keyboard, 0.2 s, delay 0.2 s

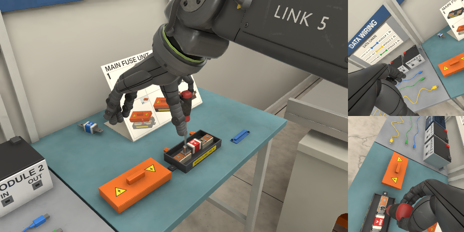R 33 406 784, 33 93 14, -87 36 -35, 22, tips 9 23 103, 19 56 105, 4 59 105, -10 51 102, -23 52 92. L -35 223 358, 0 100 0, 89 0 -47, 81, tips 13 10 103, 18 -89 104, 3 -90 105, -11 -90 102, -24 -88 86. Base. Camera 648, 0 51 86, 100 1 0

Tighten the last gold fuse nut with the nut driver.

R> f1 e14 x15 thumb 2 1 0
